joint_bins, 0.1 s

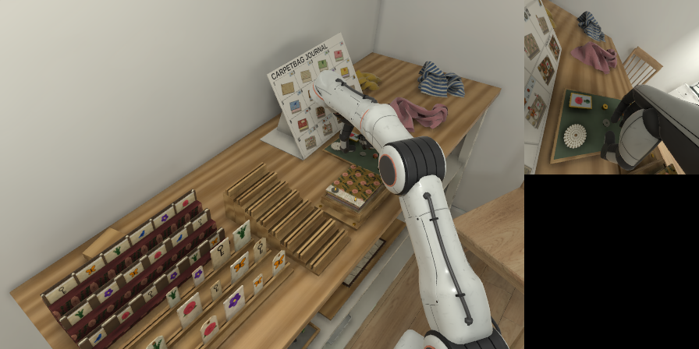R joints 34 44 58 -67 96 68, 574 -504 833, -1 0 -100, -54 -84 0, 9, tips 24 45 155, 25 89 157, 9 61 105, -15 58 94, -30 55 85. Torso joints 326. Base. Camera 92 474 1634, 52 -56 -65, -75 -66 -3

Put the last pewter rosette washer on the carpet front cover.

129 129 127 128 127 128 17 128 128 128 128 128 128 128 128 128 128 128 128 128 128 128 128 128 128 128
